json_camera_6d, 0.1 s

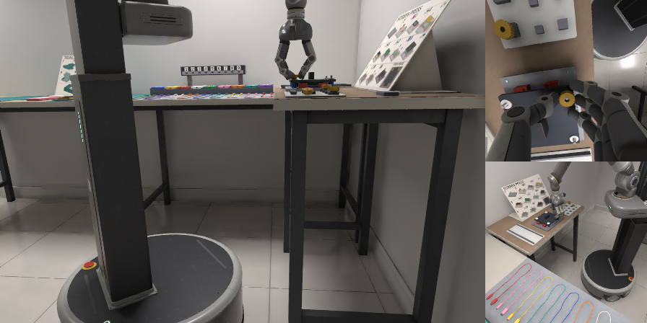R 185 -312 1140, 2 97 26, -95 -5 30, 24, tips 0 -23 175, 30 15 176, 0 25 178, -30 14 176. Base. Camera 909, -2 -97 -26
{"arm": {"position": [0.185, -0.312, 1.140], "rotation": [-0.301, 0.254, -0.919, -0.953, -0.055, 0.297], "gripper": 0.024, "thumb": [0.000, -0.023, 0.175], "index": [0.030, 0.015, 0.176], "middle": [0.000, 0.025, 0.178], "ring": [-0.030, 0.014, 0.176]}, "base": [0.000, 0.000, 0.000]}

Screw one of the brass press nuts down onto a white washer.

{"arm": {"position": [0.182, -0.313, 1.141], "rotation": [-0.234, 0.257, -0.938, -0.972, -0.037, 0.232], "gripper": 0.027, "thumb": [0.000, -0.025, 0.175], "index": [0.030, 0.017, 0.176], "middle": [0.000, 0.027, 0.178], "ring": [-0.030, 0.016, 0.176]}, "base": [0.000, 0.000, 0.000]}
